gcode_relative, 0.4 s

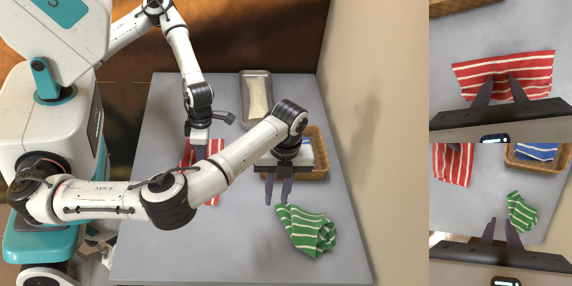R 577 -192 132, -1 -1 -100, 99 -10 0, 27. L 411 61 14, 0 0 -100, -18 -98 0, 44. Base. Camera 357 -829 938, 8 72 -68, 99 -10 0

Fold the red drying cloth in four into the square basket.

T2 G91 G1 X0.1 Y0.0 Z2.0 A0.0 B0.0 C0.0 S51.8
